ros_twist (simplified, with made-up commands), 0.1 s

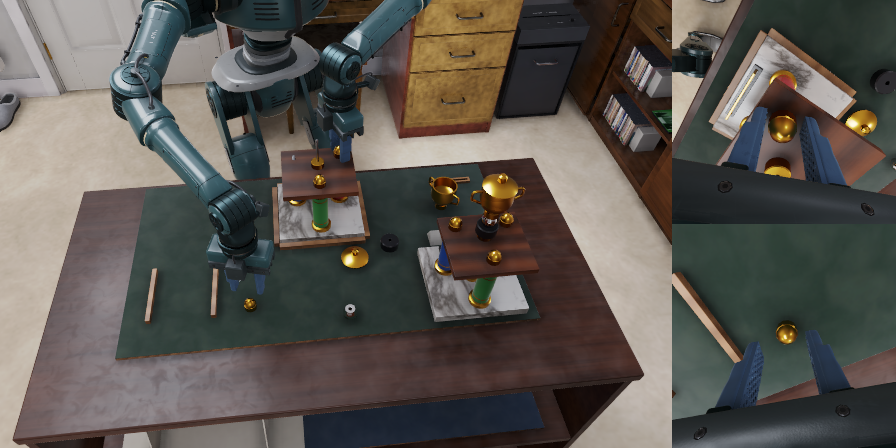R 592 -355 74, 0 -2 -100, 63 78 -1, 41. L 445 -61 174, 0 0 -100, 100 -5 0, 32. Base. Camera 1184 -500 925, -57 33 -76, 51 86 -1

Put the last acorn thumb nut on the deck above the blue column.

right_twist: {linear: {x: 0.000, y: 0.000, z: 0.000}, angular: {x: 0.00, y: 0.00, z: 0.00}}
right_gripper: {position: 0.041}
left_twist: {linear: {x: 0.000, y: 0.000, z: 0.000}, angular: {x: 0.00, y: -0.01, z: 0.04}}
left_gripper: {position: 0.032}
cmd_vel: {linear: {x: 0.000, y: 0.000}, angular: {z: 0.00}}
